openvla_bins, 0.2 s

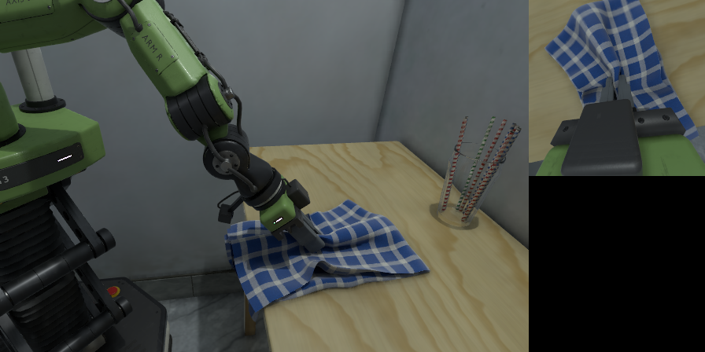R 84 111 576, 62 66 43, 5 52 -86, 10. Camera 1171, 3 -86 -51

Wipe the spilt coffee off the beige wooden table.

143 143 105 128 128 128 15
